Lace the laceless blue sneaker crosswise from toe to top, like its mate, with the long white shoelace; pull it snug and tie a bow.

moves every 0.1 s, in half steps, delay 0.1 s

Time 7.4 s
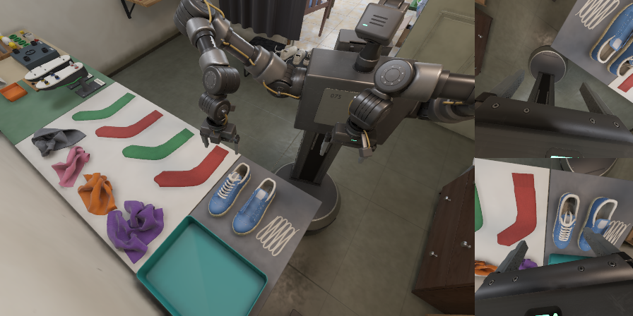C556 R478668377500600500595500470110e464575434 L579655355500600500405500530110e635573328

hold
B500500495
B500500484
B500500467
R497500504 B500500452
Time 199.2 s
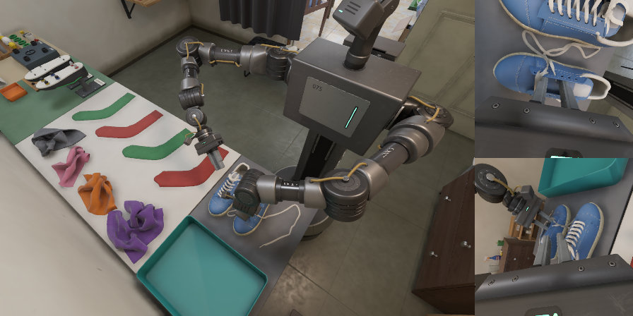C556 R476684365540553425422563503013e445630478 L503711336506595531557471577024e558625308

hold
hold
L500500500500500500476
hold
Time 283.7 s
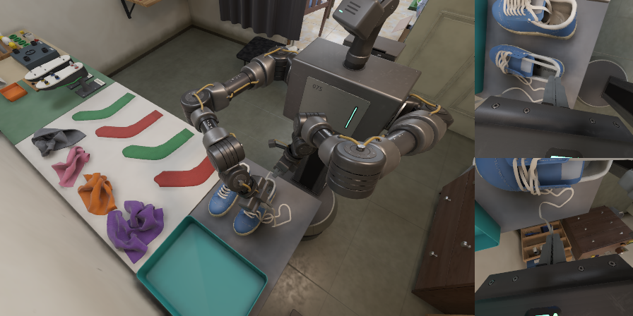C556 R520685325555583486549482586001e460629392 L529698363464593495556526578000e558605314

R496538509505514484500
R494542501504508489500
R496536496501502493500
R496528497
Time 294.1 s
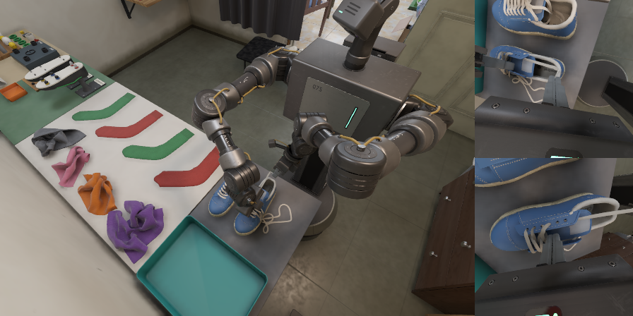C556 R510710336528595515556471578000e472621380 L529698363464593495556526578000e558605314

R484488508
R482480509
R483474506493496499500
R484468504485488501500
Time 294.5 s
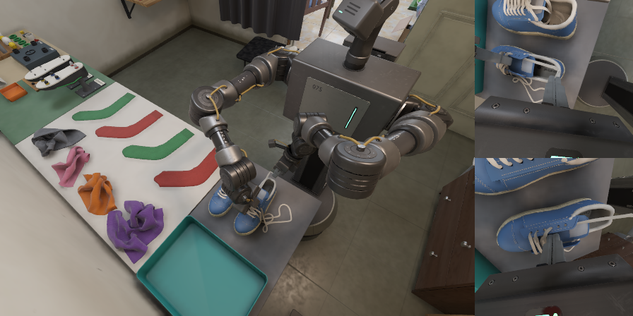C556 R507708337528595515556471578000e470619382 L529698363464593495556526578000e558605314

R482466500476480501500
R483462497464472500500
R484464495454466498500 L500498500
R485464492448462499500 L500498496497502499500
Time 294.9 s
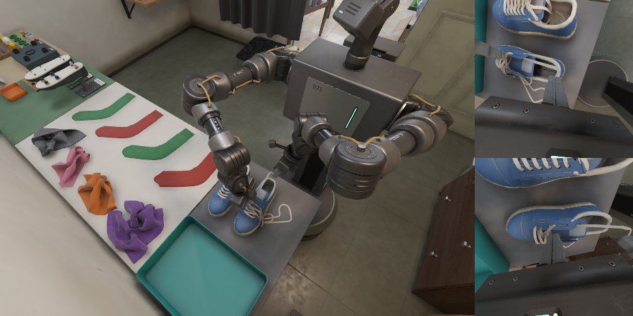C556 R504701337527596501543487589000e464615390 L529698363464593495556526578000e558605314

R484466490445460501500e447492582 L500490487495506498500
R486466489442458500500e449502586 L499480471492510497500
R487466491443456502500e453508586 L498464452489514496500
R487464491444454504500 L498452434485520496500e548434471
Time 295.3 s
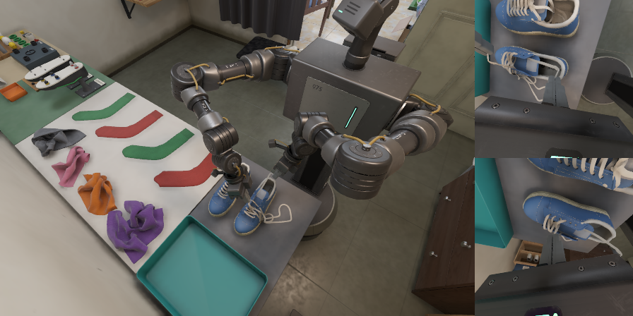C556 R501694335530591473517523596000e454613405 L529695360465593493560528575000e559603312

R485464492448454508500 L498442420480524496500e560422472
R483462493453452513500 L499434413478528496500e567426469
R484460495456450520500 L501430412477528494500
R484458495459448525500 L503422411475530490500
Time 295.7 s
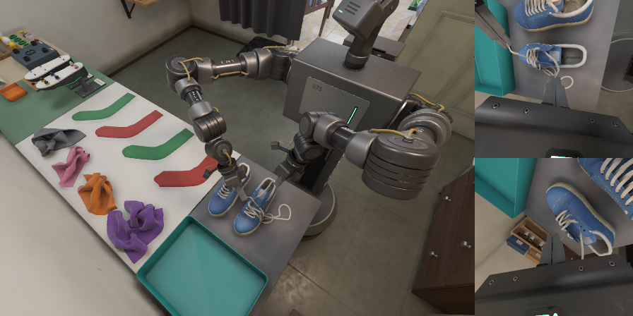C556 R498687334537581454486554583000e447615419 L528684345466593487573535559000e570590306

R485460496461448529500 L507418416474530488500
R483460497462448530500 L510410421472532485500e566430498
R484458499462448530500 L516406425471532483500e568412520
R484458499462450530500 L519404430471532483500e568412529
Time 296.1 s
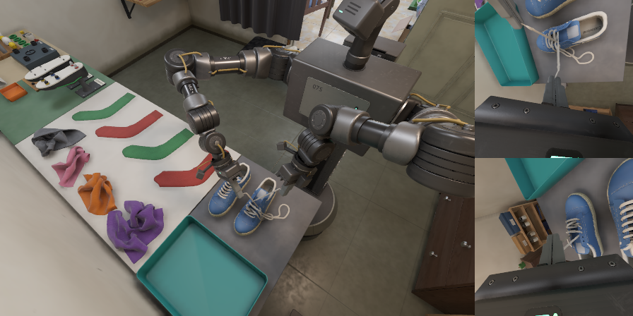C556 R494679333539575447449566555000e445614427 L530667328470593477586536536000e584579302

R484458499462450530500 L523402435471528487500e567424527
R484458499462448530500 L528402439473522491500e572428531
R486462498463450530500 L534398443472514498500e581426538
R489468501469456527500 L542398450476508505500e590434533
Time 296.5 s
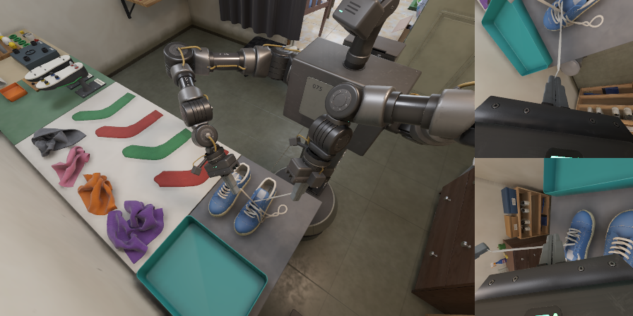C556 R491671333544569442423562515000e444611433 L535648316473590465593534514000e598563307

R492474502475466521500 L548396458477502512500e595448524
R494478501483476515500 L549398460479500515500e597458519
R497488499488486508500 L548402462480498514500
R499494498495494503500 L543412465484498513500
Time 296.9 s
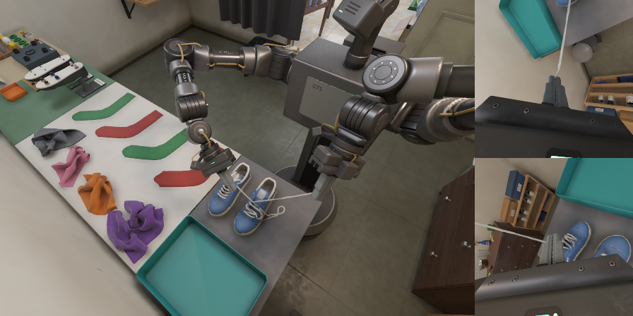C556 R489666333548566442415552489000e444610435 L544628307465581453590543506000e616552313

R500500500498498501500 L537426470487498509500
L527442478492498506500
L520458486
L513474489498500501500
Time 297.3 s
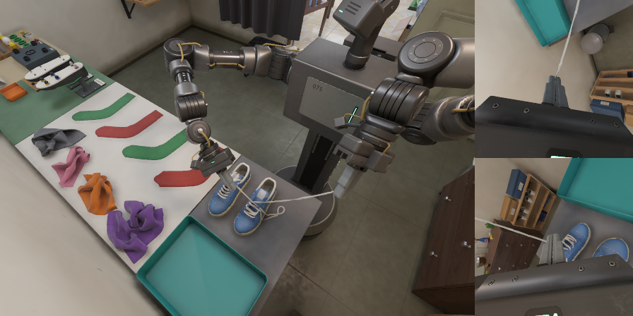C556 R489666333548565441415551487000e444610436 L551614302461575446588548504000e630548315

L506486495
hold
L500498500
hold
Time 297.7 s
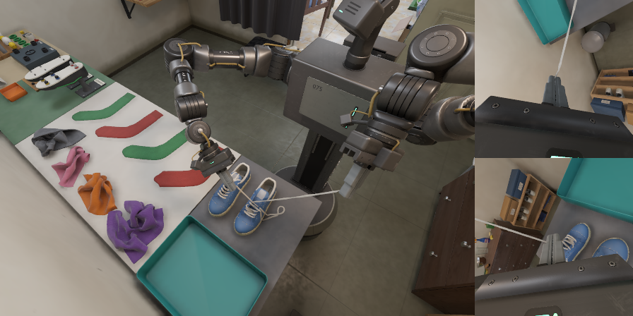C556 R489666333548565441415551487000e444610436 L552612301461575446588548503000e634548315

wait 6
L496502504497508499500
L491506509494518496500
L481512516487532491500e498502496
L475516521481544489500e496504496
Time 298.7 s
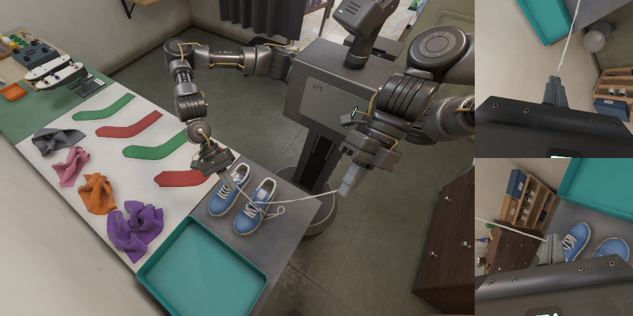C556 R489666333548565441415551487000e444610436 L551612302459574447588547498000e634549314

L466520530475556486500
L460522536471566483500
L458526537470572481500
L458526537470572481500
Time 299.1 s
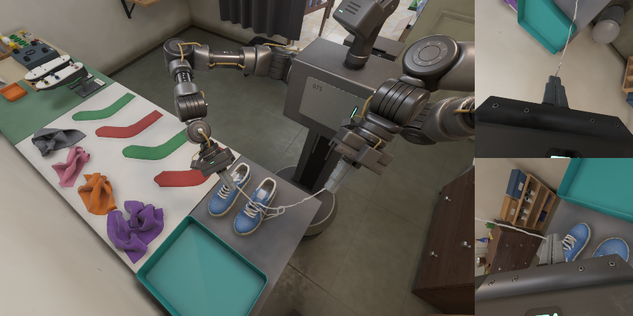C556 R489666333548565441415551487000e444610436 L545616307448570452585536461000e632550312

L461526538470572484500e489526465
L460528540470572486500e487530464
L462538541474572488500e487542453
L462550541478574491500e487558437
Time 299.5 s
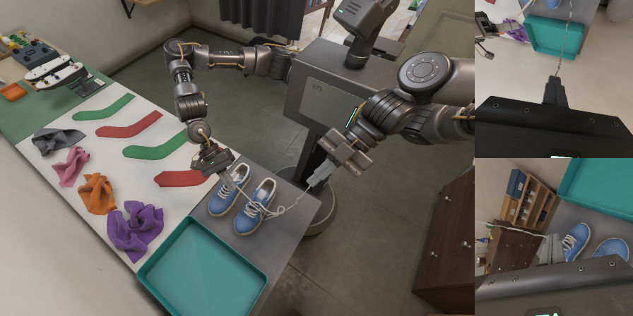C556 R489666333548565441415551487000e444610436 L537621314436569466558514420000e629555305

L466568539483574497500e489582420
L470582538488574504500e494608407
L477594538494576510500e503636398
L484596539499578512500e512652403
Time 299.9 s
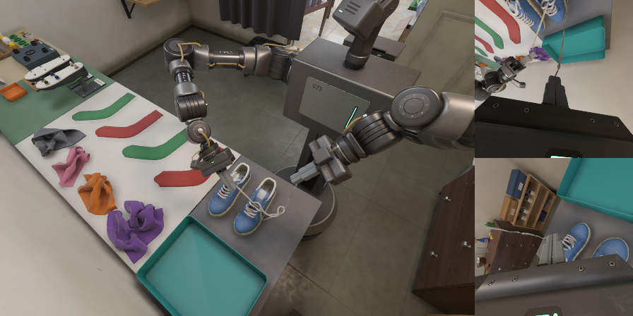C556 R489666333548565441415551487000e444610436 L530633322427568491514501401000e627569292

L498594541501578511500e521650420
L512586541502578508500
L530580538503576505500
L547574530502570504500
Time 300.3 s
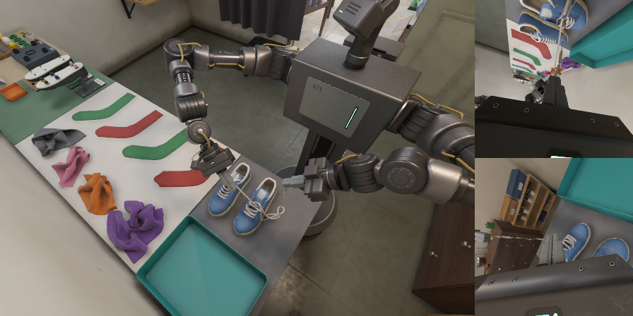C556 R489666333548565441415551487000e444610436 L528651330428564528463500407000e629597276

L559576515502556504500
L562576498504544503500
L555578477504526504500e549558491
L546582457504508504500
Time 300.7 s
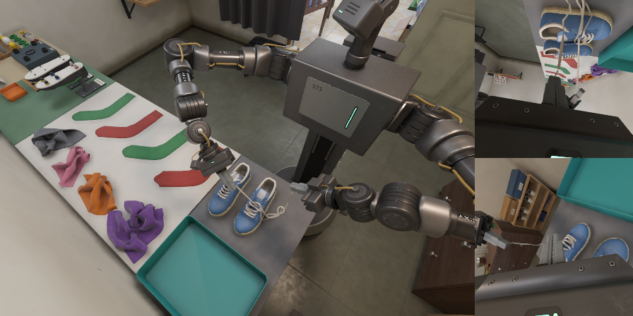C556 R489666333548565441415551487000e444610436 L538666334443562555430500429000e636613272

L525584443504486504500
L504584433504470503500
L479586430500458500500
L461588435499450498500
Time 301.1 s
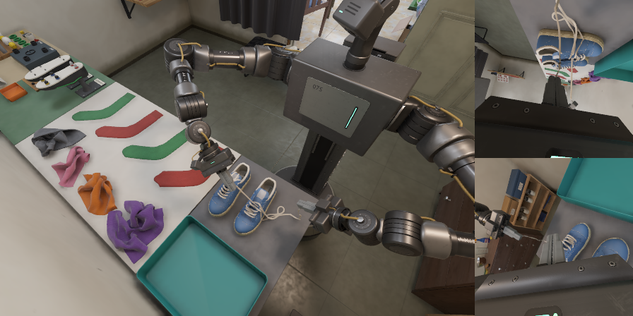C556 R490666333548565441415551487000e444610436 L544682324439558554433500426000e646624271

L444586445497446495500e463550498
L434586453497446490500e438542497
L425582462495450485500
L421582468494450479500
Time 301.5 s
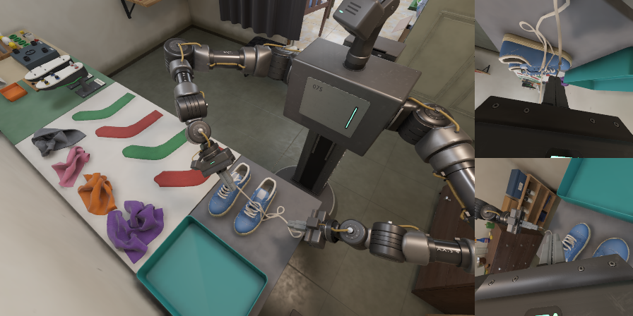C556 R490666333548565441415551487000e444610436 L535699312427561531461501408000e641634271

L425576475495450471500
L431570479496450464500
L437562482498452456500
L444556486500454446500
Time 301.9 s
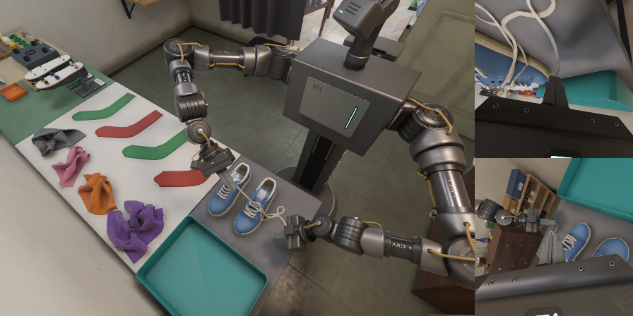C556 R489666333548565441415551487000e444610436 L521714306433574506493502400000e618638272

L453546486503462438500
L461540488504470433500
L469532491506480436500
L478526496509488442500
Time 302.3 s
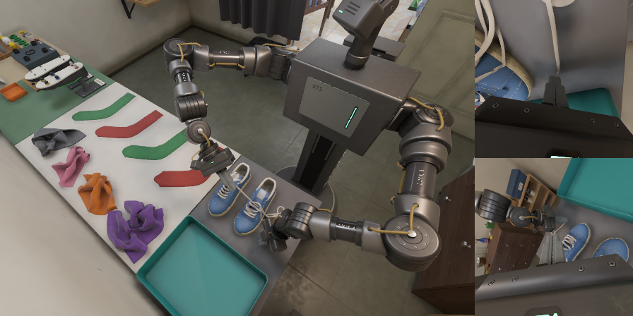C556 R489666333548565441415551487000e444610436 L512725303466594495519502402000e586633283

L486516498507496456500
L489508501505498470500
L496504500503500483500
hold
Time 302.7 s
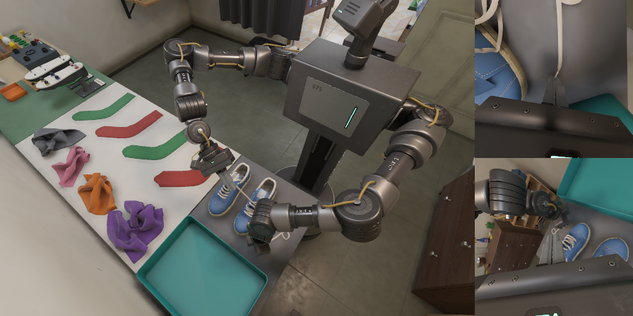C556 R489666333548565441415551487000e444610436 L508729303497600499524500403000e566634299

hold
hold
L500500500500500500514
hold
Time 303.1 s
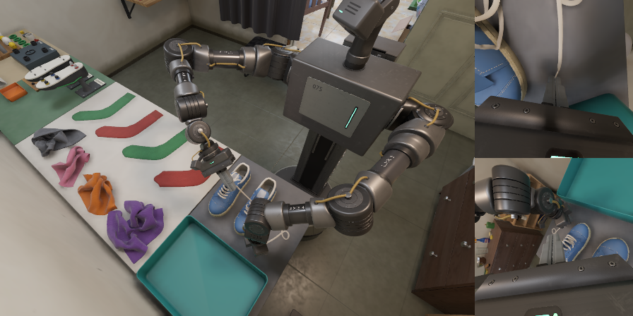C556 R489666333548565441415551487000e444610436 L508729303500600500524500403000e563634302

hold
hold
hold
hold
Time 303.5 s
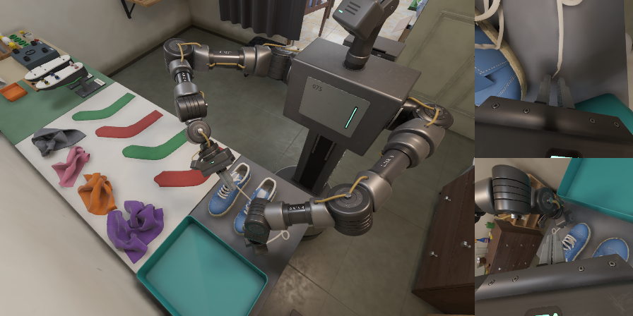C556 R489666333548565441415551487000e444610436 L508729303500600500524500403014e563634302

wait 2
L500494500
L500488500
L503474501500498504500
L506460504502492508500
L513442504503484514500
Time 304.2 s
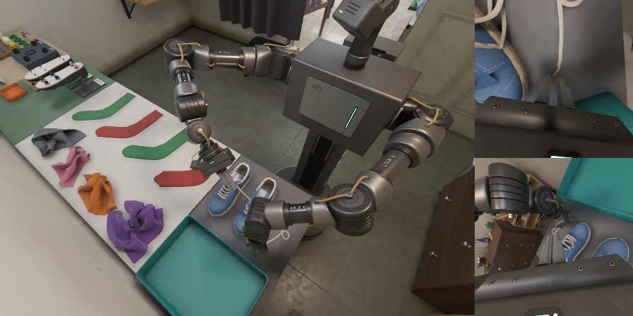C556 R489666333548565441415551487000e444610436 L508727303500600500524500403014e564633301

L521428510504478522500
L529414513505470533500
L533406517509462540500e617468417
L537402520510456547500e623472425
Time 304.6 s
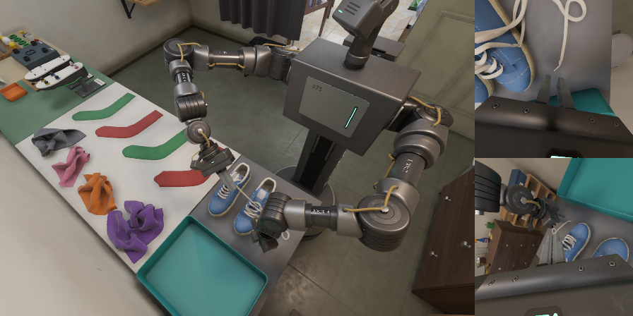C556 R489666333548565441415551487000e444610436 L511714304485599501537506407014e577626289

L538406523511456548500e612480442
L530412530510462547503e595488457
L518418536510470547500e569492472
L500430545506482544500
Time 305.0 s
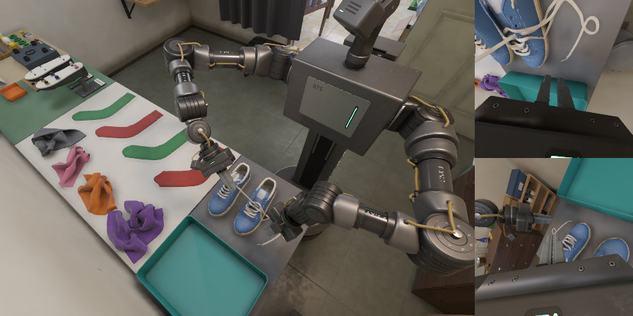C556 R490666333548565441415551487000e444610436 L518696309455589498557527422014e599622277

L481440556502494544500
L465452564497506539500
L453460572495514538500
L445464579493520539500
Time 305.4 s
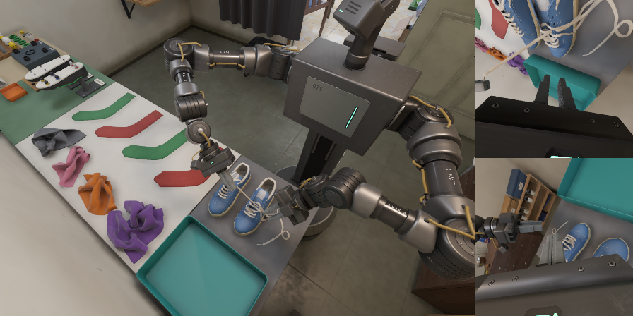C556 R490666333548565441415551487000e444610436 L516683319431573496551544426017e604623275

L445468579491522540500
L449468572492520538500e484578513
L456472564493518535500e492578511
L465476551494514528500e496574511
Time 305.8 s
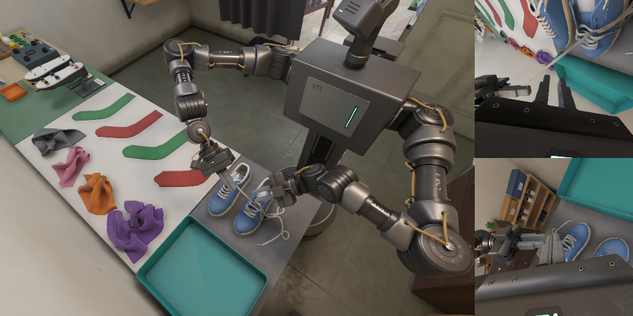C556 R489666333548565441415551487000e444610436 L505677333415553502529550418017e599635277

L474484538496510520500
L484488521497506513500
L494496510
hold
